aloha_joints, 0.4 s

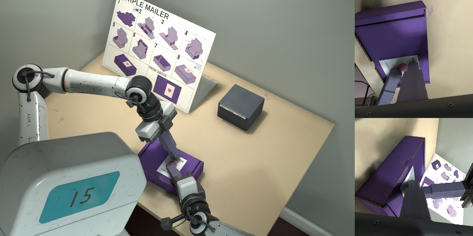R joints 114 17 -126 123 -21 -25 -141, 395 158 70, 29 89 -36, 11 34 93, 0. L joints 122 62 -112 115 -64 67 -24, 433 184 71, 13 -40 -91, 95 31 0, 0. Torso joints 196. Base. Camera 28 -338 1087, 39 49 -78, 77 -64 -1
[2.122, 1.081, -1.948, 2.004, -1.124, 1.170, -0.420, 0.00, 1.993, 0.303, -2.192, 2.147, -0.360, -0.442, -2.467, 0.00, 0.196, 0.000, 0.000, 0.000]

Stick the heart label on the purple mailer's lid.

[2.116, 1.078, -1.952, 2.002, -1.127, 1.166, -0.421, 0.00, 2.000, 0.302, -2.206, 2.193, -0.353, -0.487, -2.475, 0.00, 0.196, 0.000, 0.000, 0.000]
